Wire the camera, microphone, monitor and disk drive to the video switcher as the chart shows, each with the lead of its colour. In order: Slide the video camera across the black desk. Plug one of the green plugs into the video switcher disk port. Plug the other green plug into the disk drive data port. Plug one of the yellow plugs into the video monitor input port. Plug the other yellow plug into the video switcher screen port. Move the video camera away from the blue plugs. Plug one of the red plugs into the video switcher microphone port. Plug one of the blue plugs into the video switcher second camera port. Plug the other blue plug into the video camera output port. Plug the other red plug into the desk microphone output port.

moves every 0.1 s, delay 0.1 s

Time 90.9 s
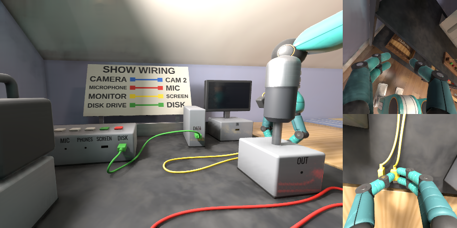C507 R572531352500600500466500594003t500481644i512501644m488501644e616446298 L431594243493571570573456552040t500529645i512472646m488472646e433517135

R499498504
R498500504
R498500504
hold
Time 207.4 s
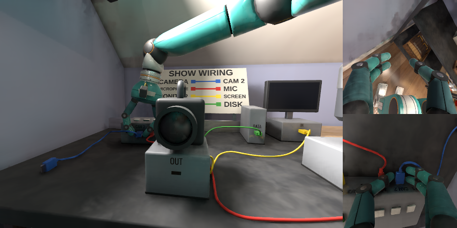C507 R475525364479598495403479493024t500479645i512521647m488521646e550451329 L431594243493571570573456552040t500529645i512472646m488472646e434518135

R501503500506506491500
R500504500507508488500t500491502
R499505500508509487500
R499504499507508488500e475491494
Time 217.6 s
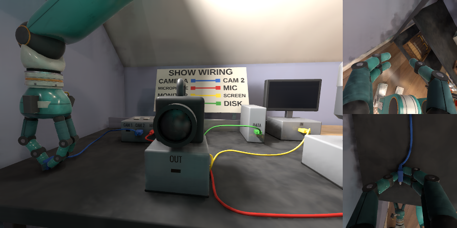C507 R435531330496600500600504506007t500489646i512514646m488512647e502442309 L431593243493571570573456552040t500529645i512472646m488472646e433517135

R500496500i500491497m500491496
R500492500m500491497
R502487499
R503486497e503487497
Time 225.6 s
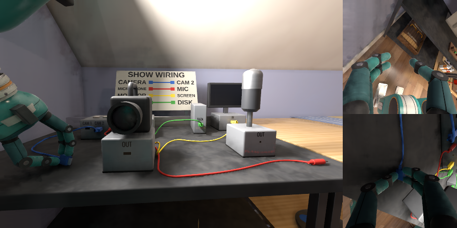C507 R439530331522585548535447577011t500486645i512514646m488515646e491443297 L431593243493571570573456552040t500529645i512472646m488472646e433517135

R503504506485500507500
R503503506483500507500t500498500i500502500m500501500
R503503507482500508500i500501500
R503503507481500508500t500497501
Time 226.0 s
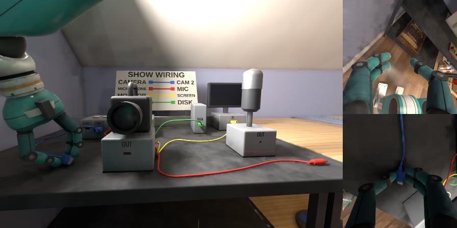C507 R440531333513595530539468586018t500483645i512519647m488518647e499443306 L431593243493571570573456552040t500529645i512472646m488472646e433517135

R503504507481500508500m500499500
R503504506483499508500t500497501i500499500m500499500
R502503504489499506500
hold
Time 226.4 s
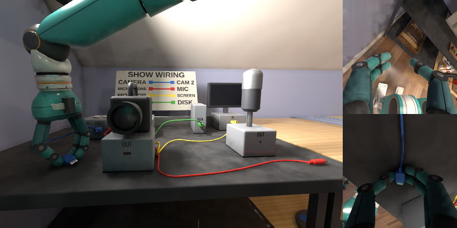C507 R441532335502600504541496591021t500481645i512519647m488518647e508449315 L431593243493571570573456552040t500529645i512472646m488472646e433517135

R501502500499500500500i500499500
hold
hold
Rt500500501
R500501499502502499500
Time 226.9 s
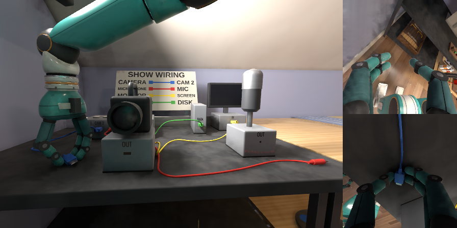C507 R441532335500600500541500591021t500480646i512518647m488518647e510450317 L431593243493571570573456552040t500529645i512472646m488472646e433517135

R499500499506504497500e491492492
R499500499508504497500
R499501499505503498500
hold
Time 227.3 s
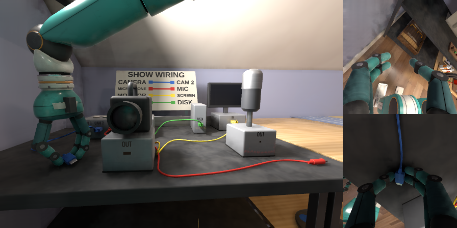C507 R441532335503600506545493589020t500481646i512518647m488518647e507447314 L431593243493571570573456552040t500529645i512472646m488472646e433517135

R500502501500500500500t500500499
hold
hold
hold
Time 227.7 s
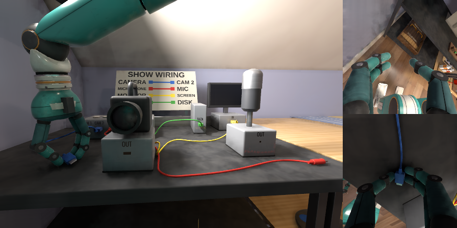C507 R441532335503600508545492589020t500481645i512519647m488518647e507447314 L431593243493571570573456552040t500529645i512472646m488472646e433517135

hold
Rt500497501i500502500m500503500
Rt500496501
hold
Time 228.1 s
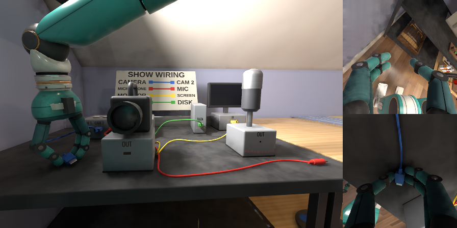C507 R441532335503600508545492589021t500481645i512519647m488519647e507447314 L431593243493571570573456552040t500529645i512472646m488472646e433517135

Rt500496501
R500501500498501501500t500496501
R500502500494504503500t500495501
R500502501494505503500
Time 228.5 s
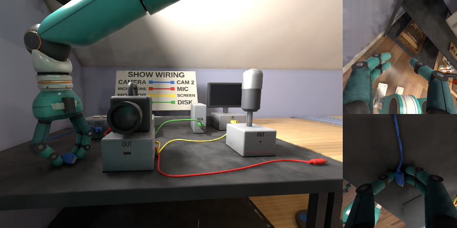C507 R441532335503600505547494588025t500479645i512520647m488521647e507447314 L431593243493571570573456552040t500529645i512472646m488472646e433517135

R500501500497503502500
hold
hold
R500501500
R500498500503500498500t500501500
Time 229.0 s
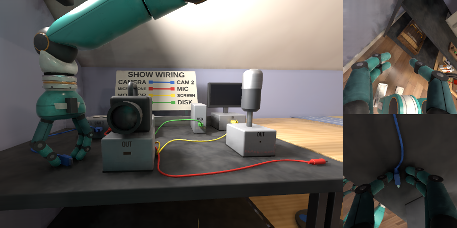C507 R441532335500600501550499586027t500477646i512520647m488521647e509449316 L431593243493571570573456552040t500529645i512472646m488472646e433517135

R500494499508500495500
R498491497514499492500t500503499i500497499m500497499
R497490494518498490500t500513496i500489497m500490497
R496492492519498489500t500505500i500495500m500495500
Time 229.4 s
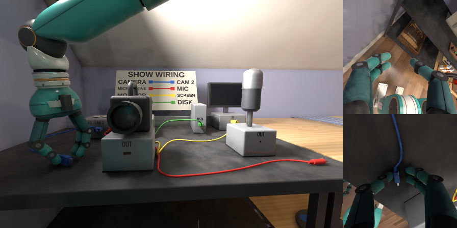C507 R441530335507599512549486586026t500477645i512520647m488520647e505445312 L431593243493571570573456552040t500529645i512472646m488472646e433517135

R496495491520497489500t500503501i500497501m500497501e472490469
R496499490519497490500t500501502i500498501m500498501e471495468
R497503490518497490500t500503501i500497501m500496501
R497506493514497493500t500501500i500499500m500499500
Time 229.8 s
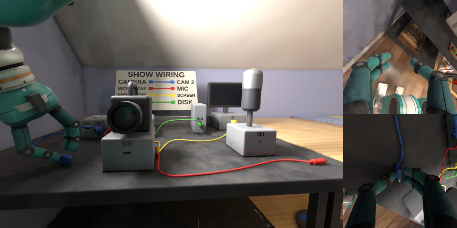C507 R440527332520589540541455579014t500484645i512514647m488515646e494441300 L431593243493571570573456552040t500529645i512472646m488472646e433517135

R499508497t500509496i500492497m500493497
R500506500502500499500t500502500i500499500m500498500
R500504500t500507497i500494498m500494498
Rt500502500i500497500m500498500
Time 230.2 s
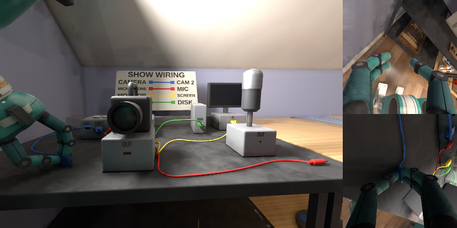C507 R439529331525582552536442574003t500490644i512510646m488510645e489443294 L431593243493571570573456552040t500529645i512472646m488472646e433517135

Rt500502499i500497499m500497499
hold
R501504500t500495502i500502501m500502501
R501505502498500501500i500503501
R502505504496500502500t500494502i500505501m500505501
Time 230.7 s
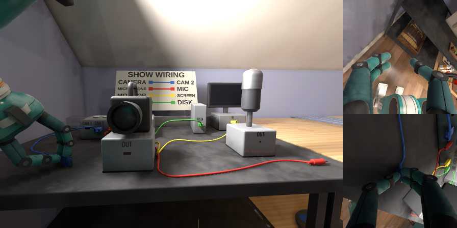C507 R439529331525581552536442573002t500491644i512510646m488511646e488444294 L431593243493571570573456552040t500529645i512472646m488472646e433517135

R503505505493500503500i500504500
R503504505491500504500t500496500i500504500m500503500
R503504505488500505500m500502500
R503504505485499507500t500497500i500502500m500502500
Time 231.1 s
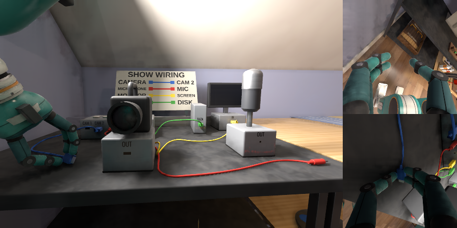C507 R440530333522586546538449577015t500485645i512517647m488517647e492443298 L431593243493571570573456552040t500529645i512472646m488472646e433517135

R503504506483499508500
R503504506483500508500t500498500i500500499m500500499
R504504507482500508500i500499499m500499499
R504504507481500509500t500497501
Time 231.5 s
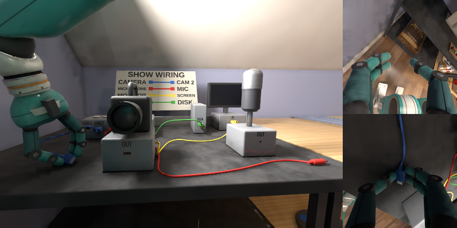C507 R441531334513596526542471586019t500483645i512519647m488519647e500444308 L431593243493571570573456552040t500529645i512472646m488472646e433517135

R504505507481500509500i500498500m500499500
R503505505486500507500t500503499i500498499m500497499
R502504503493500504500t500506498i500496499m500496499
Rt500507498i500496499m500496499
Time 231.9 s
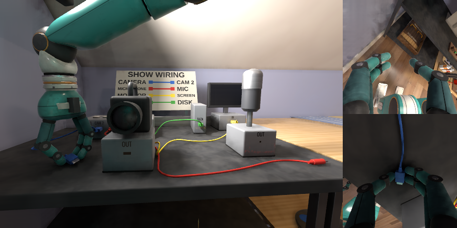C507 R442532336501600502544498590020t500481645i512519646m488518646e509449316 L431593243493571570573456552040t500529645i512472646m488472646e433517135

Rt500506498i500495499m500496499
Rt500507498i500494498m500495499
Rt500507498i500493498
Rt500508497m500494498
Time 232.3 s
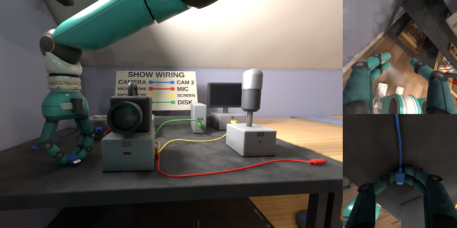C507 R442532336500600500544500590016t500484644i512518646m488516646e510450317 L431593243493571570573456552040t500529645i512472646m488472646e433517135

Rt500509497i500492498m500493498
Rt500510496i500491497
R500500500m500492497
R500496500t500511496i500490497m500491497e499496499
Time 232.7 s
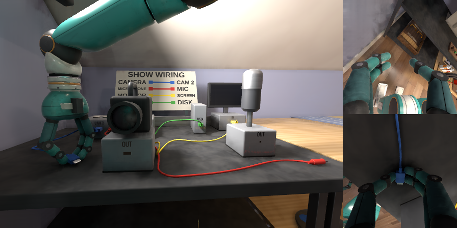C507 R442532336500600500544500590015t500484644i512517646m488516646e510450317 L431593243493571570573456552040t500529645i512472646m488472646e433517135

R500491499t500512496m500490497e499492498
R501486499t500513495i500489496
R504486498t500514494i500488495m500489496
R504485498t500515494i500486495m500488495
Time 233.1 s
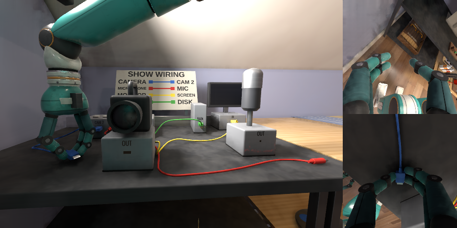C507 R442529336500600500544500590015t500485645i512517646m488516646e510447316 L431593243493571570573456552040t500529645i512472646m488472646e433517135

R504493498m500487495
R502497499t500516493i500486495
hold
Rt500518492i500484494m500486494
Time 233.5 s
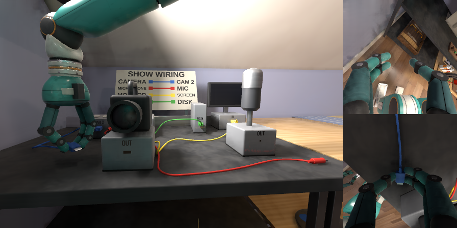C507 R444525335500600500544500590014t500485645i512517646m488516646e513444317 L431593243493571570573456552040t500529645i512472646m488472646e433517135

hold
R501499498500497500500t500519491i500483493m500484494
R503498494500491500500
R506495488501484500500t500521490i500482493m500483493
R508494483502477500500
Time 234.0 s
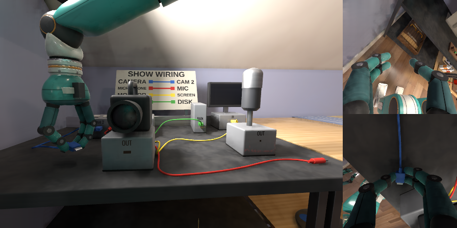C507 R444524334500600500538500592014t500485644i512517646m488515646e514443317 L431593243493571570573456552040t500529645i512472646m488472646e433517135

R509493480503473500500e513484501
R510494479503472500500e511484500
R511496480503472500500
R512499480503472499500
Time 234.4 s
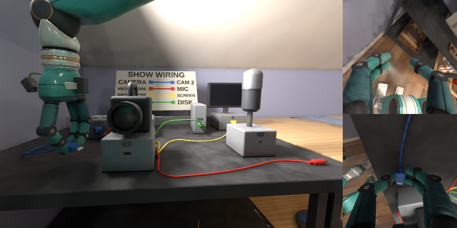C507 R448522326498600504502496600014t500485644i512517646m488515646e519437318 L431593243493571570573456552040t500529645i512472646m488472646e433517135

R512497481503472499500
R513498481503473498500
R513500482503473497500e507491499
R514500484503473496500
